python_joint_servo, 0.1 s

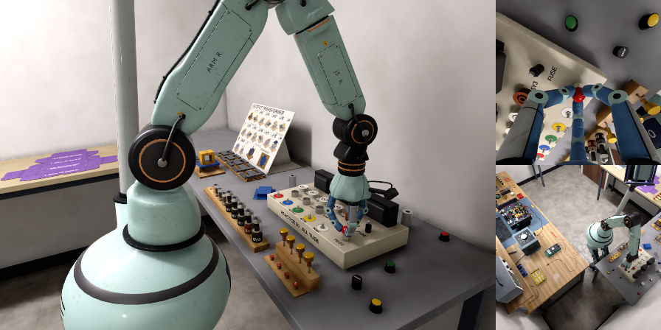R joints 13 23 124 4 26 165, 372 -92 89, 0 0 -100, -100 2 0, 14, tips 0 -14 146, 12 8 145, -14 7 146. Torso joints 284. Base. Camera -104 -574 493, 39 86 -33, 90 -43 -5
arm.servo_j([0.229, 0.403, 2.166, 0.063, 0.450, 2.882])
arm.gripper.move(0.014)
arm.move_thumb(0.000, -0.014, 0.146)
arm.move_index(0.012, 0.008, 0.145)
arm.move_middle(-0.014, 0.007, 0.146)
torso.move(0.284)
base.move(0.000, 0.000, 0.000)

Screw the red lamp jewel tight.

arm.servo_j([0.228, 0.400, 2.169, 0.061, 0.450, 2.547])
arm.gripper.move(0.001)
arm.move_thumb(0.000, -0.013, 0.145)
arm.move_index(0.010, 0.007, 0.144)
arm.move_middle(-0.012, 0.006, 0.145)
